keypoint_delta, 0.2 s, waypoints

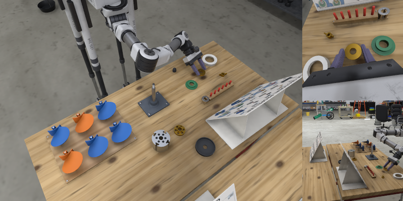R 286 915 852, 55 64 -54, -70 0 -71, 51. Base. Camera 952, -1 82 57, 100 1 0

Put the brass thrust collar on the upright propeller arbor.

R484470458500498502519498512 B500500500
